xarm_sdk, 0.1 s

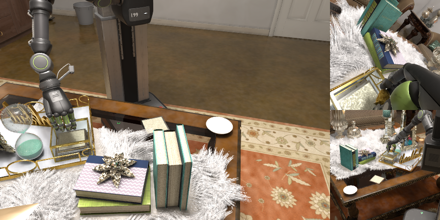R 455 -450 656, 0 0 -100, 100 6 0, 32, tips 16 24 114, 25 73 114, 6 73 115, -11 66 111, -28 65 99. Camera 1198 -518 1221, -68 42 -60, 51 86 2
arm.set_servo_cartesian([454.7, -450.5, 655.9, -179.9, 0.0, 93.2])
arm.set_gripper_position(330)
arm.move_thumb(16.0, 24.3, 113.9)
arm.move_index(25.3, 72.6, 113.9)
arm.move_middle(6.5, 73.3, 115.0)
arm.move_ring(-11.4, 66.5, 111.4)
arm.move_little(-27.6, 65.2, 99.5)

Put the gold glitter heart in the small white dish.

arm.set_servo_cartesian([464.6, -418.0, 683.0, -180.9, 0.0, 95.2])
arm.set_gripper_position(181)
arm.move_thumb(17.2, 37.4, 111.3)
arm.move_index(24.7, 67.3, 113.9)
arm.move_middle(6.5, 66.5, 113.5)
arm.move_ring(-11.4, 66.4, 111.4)
arm.move_little(-28.2, 67.7, 99.4)
